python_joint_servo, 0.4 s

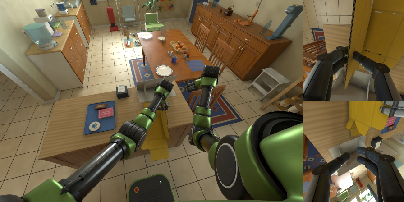R joints 28 26 101 -5 -105 -108, 604 -423 1201, 37 42 -83, -1 89 45, 12, tips 0 -16 146, 12 14 147, -12 14 147. L joints -43 48 47 -16 -107 -53, 557 -229 1095, -2 -33 -94, 5 94 -33, 0, tips 0 5 144, 12 -8 147, -12 -9 147. Torso joints 825. Base. Head -14 52. Camera 108 -22 1824, 59 -15 -79, -25 -97 0
right.servo_j([0.489, 0.449, 1.762, -0.086, -1.825, -1.891])
right.gripper.move(0.012)
right.move_thumb(0.000, -0.016, 0.146)
right.move_index(0.012, 0.014, 0.147)
right.move_middle(-0.012, 0.014, 0.147)
left.servo_j([-0.749, 0.833, 0.813, -0.288, -1.867, -0.933])
left.gripper.move(0.000)
left.move_thumb(0.000, 0.005, 0.144)
left.move_index(0.012, -0.008, 0.147)
left.move_middle(-0.012, -0.009, 0.147)
torso.move(0.825)
base.move(0.000, 0.000, 0.000)
head.move(-0.249, 0.912)

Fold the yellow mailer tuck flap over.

right.move_thumb(0.000, -0.015, 0.146)
left.servo_j([-0.746, 0.864, 0.757, -0.206, -1.911, -0.643])
left.move_thumb(0.000, -0.016, 0.132)
left.move_index(0.012, 0.013, 0.136)
left.move_middle(-0.012, 0.013, 0.135)
head.move(-0.250, 0.914)
